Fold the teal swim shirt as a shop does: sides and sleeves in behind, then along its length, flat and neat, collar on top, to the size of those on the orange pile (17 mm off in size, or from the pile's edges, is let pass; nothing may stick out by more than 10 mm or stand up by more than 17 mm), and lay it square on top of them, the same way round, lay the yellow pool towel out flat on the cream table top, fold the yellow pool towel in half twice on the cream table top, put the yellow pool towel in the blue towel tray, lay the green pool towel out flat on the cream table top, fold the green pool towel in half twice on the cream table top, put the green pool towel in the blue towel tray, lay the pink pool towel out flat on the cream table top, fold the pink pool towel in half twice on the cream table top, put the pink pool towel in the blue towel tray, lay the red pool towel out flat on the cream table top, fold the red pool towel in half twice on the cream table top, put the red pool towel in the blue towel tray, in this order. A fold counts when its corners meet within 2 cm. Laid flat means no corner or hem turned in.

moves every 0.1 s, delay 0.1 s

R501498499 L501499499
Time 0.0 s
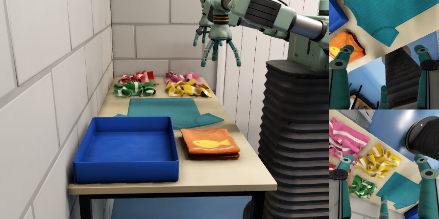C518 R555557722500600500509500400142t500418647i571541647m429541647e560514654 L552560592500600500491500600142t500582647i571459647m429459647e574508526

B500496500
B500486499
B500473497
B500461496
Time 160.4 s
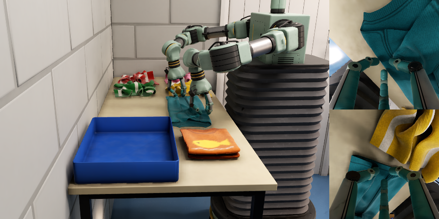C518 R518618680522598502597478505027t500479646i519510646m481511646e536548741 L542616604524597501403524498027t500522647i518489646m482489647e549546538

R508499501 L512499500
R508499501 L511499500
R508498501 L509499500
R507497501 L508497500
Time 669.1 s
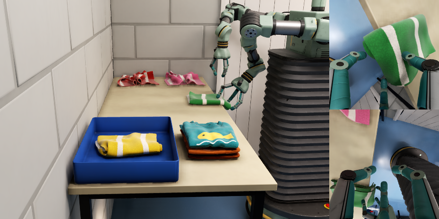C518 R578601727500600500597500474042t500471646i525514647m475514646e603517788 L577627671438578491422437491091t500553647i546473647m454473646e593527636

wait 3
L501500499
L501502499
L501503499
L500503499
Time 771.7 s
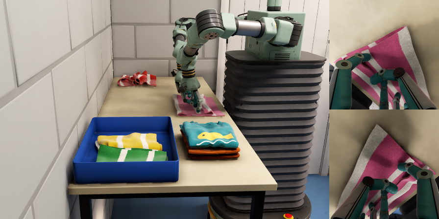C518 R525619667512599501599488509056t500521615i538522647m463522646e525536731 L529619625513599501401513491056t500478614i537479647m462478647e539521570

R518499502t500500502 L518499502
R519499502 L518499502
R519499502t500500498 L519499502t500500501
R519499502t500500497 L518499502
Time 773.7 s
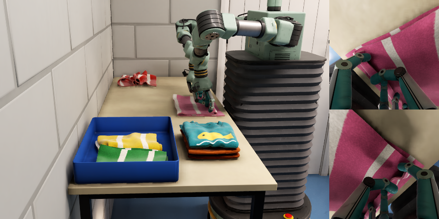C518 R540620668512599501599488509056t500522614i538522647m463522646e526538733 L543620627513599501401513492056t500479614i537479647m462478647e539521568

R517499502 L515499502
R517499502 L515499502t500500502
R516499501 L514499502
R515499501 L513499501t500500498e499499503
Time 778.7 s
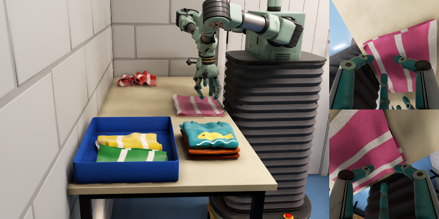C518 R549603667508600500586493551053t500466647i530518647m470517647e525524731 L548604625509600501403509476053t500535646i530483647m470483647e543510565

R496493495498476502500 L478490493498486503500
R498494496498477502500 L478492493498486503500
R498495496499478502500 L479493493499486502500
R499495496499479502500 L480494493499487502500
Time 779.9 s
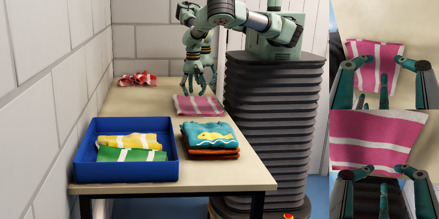C518 R547599662503600500532499595053t500466647i530518647m470517647e526515725 L528599619503600500421502439053t500535646i530483647m470483647e546507560

R501497495499483501500 L486497496499491502500
R501497496500484501500 L487497497500491501500
R501498496500485501500 L487497497500491501500
R501498496500486501500 L488498497500492501500
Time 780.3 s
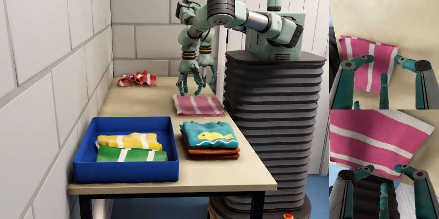C518 R547598661502600500513500599053t500466647i530518647m470517647e526513723 L523598618501600500427501432053t500535646i530483647m470483647e546507560

R501498496499487501500 L489498497500493501500
R501498496499489501500 L491498497500494501500
R501498497500490501500 L492498498500494501500
R501499498500491501500 L493499499499495501500
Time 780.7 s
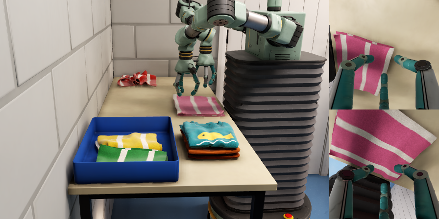C518 R546598659501600499499501600053t500466647i530518647m470517647e526512721 L519598617501600500433500426053t500535646i530483647m470483647e546508560

R501499498500493500500 L495499499
L497499500500498501500
R501499500500498500500
hold
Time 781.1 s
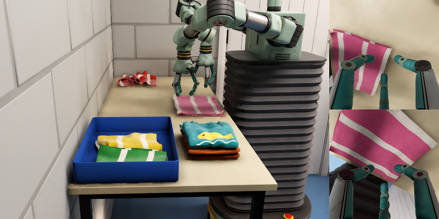C518 R546598659501600500492500600053t500466647i530518647m470517647e526511720 L517598616500600500436500424053t500535646i530483647m470483647e546508560

L501498500500500500500
hold
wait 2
R502499497500497500500 L501501501
R502499492500493500500 L501503502
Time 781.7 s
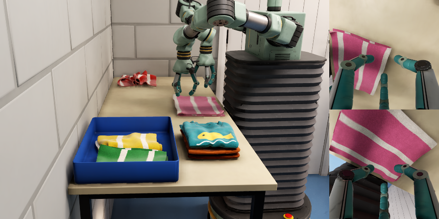C518 R546598659500600500492500600053t500466647i530518647m470517647e526511720 L517598616500600500436500423053t500535646i530483647m470483647e546508560

R503500486500489500500 L502506503
R503501482500486501500e500497478 L502507503
R504503478500483501500 L502509503
R505504475500481501500 L502510503
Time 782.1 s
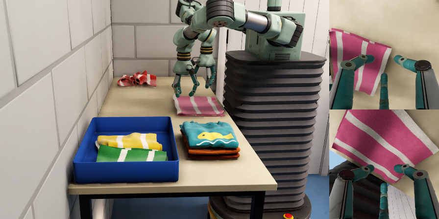C518 R547598655501600500482500598053t500466647i530518647m470517647e526511715 L517600617500600500436500423053t500535646i530483647m470483647e546509560

R506506471500479500500 L502511503
R506508469500478500500 L502512503
R507510467500477500500 L503513503
R507512466499477500500 L503513504
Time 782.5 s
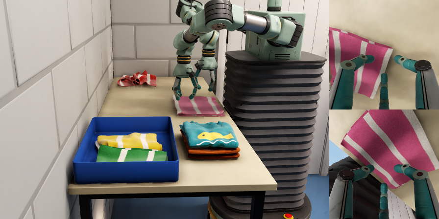C518 R548600646500600500461500592053t500466647i530518647m470517647e526511705 L518603617500600500436500423053t500535646i530483647m470483647e545512561

R507515466499478500500 L503512503
R507519467499478500500 L502511503
R507522468499480500500 L502511503
R507523471500482500500 L502510502
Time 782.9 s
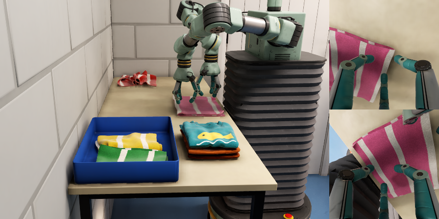C518 R550605636500600500440500580053t500466647i530518647m470517647e527514693 L518608618500600500436500423053t500535646i530483647m470483647e543515562

R506522475500485501500 L502508502
R505518480499488501500 L502506502
R504512487499492500500
hold
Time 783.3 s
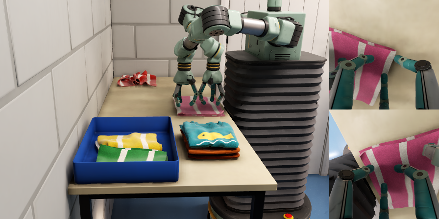C518 R552613627500600500426500567053t500466647i530518647m470517647e528520683 L519611619500600500436500423053t500535646i530483647m470483647e543517563

R501501498500498500500
L501499501
R501499501
hold
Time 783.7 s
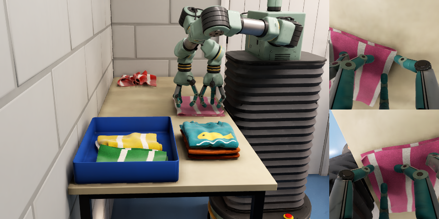C518 R552614625500600500424500564053t500466647i530518647m470517647e529521681 L519612619500600500436500423053t500535646i530483647m470483647e542517563

hold
hold
hold
R501498502
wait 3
R501499501
R502501500
R504502499
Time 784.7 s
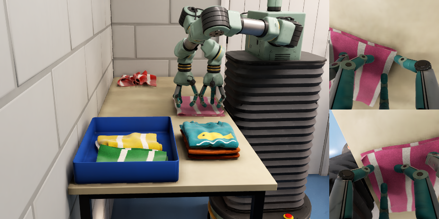C518 R552614625500600500424500564053t500466647i530518647m470517647e529521682 L519612619500600500436500423053t500535646i530483647m470483647e542518563

R505503498
R506503497
R506504497
R506504497
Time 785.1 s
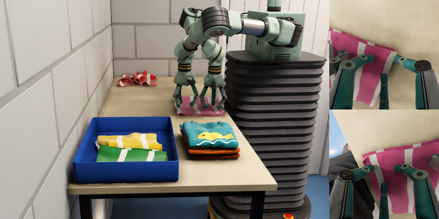C518 R553616624500600500423500564053t500466647i530518647m470517647e529522680 L519612619500600500436500423053t500535646i530483647m470483647e542518563

R506503497
R506503497
R506503496
R506503496
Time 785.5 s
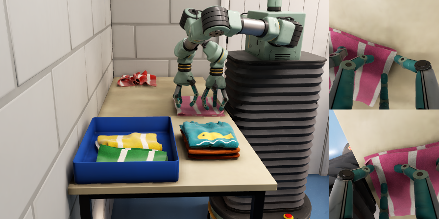C518 R555617623500600500424500564053t500466647i530518647m470517647e530523678 L519612619500600500436500423053t500535646i530483647m470483647e542518563

R506503497
R506503497
R506503497
R506503497
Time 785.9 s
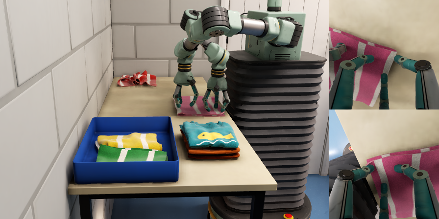C518 R556618621500600500424500564053t500466647i530518647m470517647e530524677 L519612619500600500436500423053t500535646i530483647m470483647e542518563

R506504498
R505504498
R504503499
hold
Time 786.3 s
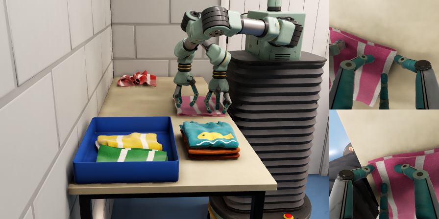C518 R558620620500600500423500564053t500466647i530518647m470517647e531526675 L519612619500600500436500423053t500535646i530483647m470483647e542518563

hold
Ri500499500
R501497501 L501500501
R501495501 L501501501
R501491501499500500500m501499500 L502503502
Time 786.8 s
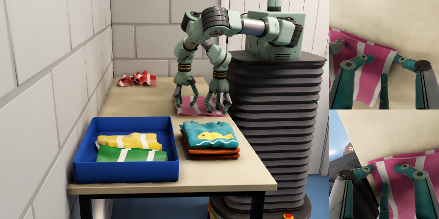C518 R558620620500600500423500564053t500466647i530518647m470518647e531526674 L519612619500600500436500423053t500535646i530483647m470483647e542518563

R501489501 L502504502
R501488501 L502504502
R501490501 L502504502
R501493501
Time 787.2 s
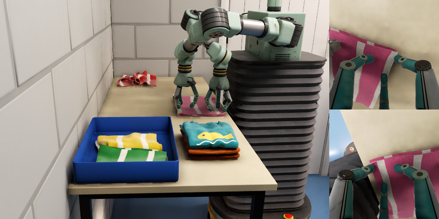C518 R558617620500600499423500564052t500466647i530517647m471517646e531524675 L519613619500600500436500423053t500535646i530483647m470483647e542519563

Rm499500500
hold
R501498501
hold
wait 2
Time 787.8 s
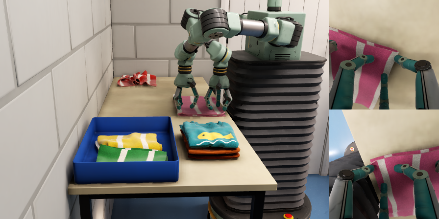C518 R558616620500600499424500564053t500466647i530517647m470517647e531523675 L519614619500600500436500423053t500535646i530483647m470483647e542519563

R501501501 L501501501
R501503501 L501505501
R501506501 L501509501
R500508501 L501511501
R500508501 L501511501
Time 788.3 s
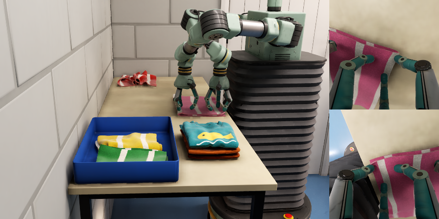C518 R558617620500600499423500564053t500466647i530517647m470517647e531524675 L519616619500600500436500423053t500535646i530483647m470483647e542520563

R501507501 L501509501500500500500e497505505
L501506501e498503503
hold
R501500501
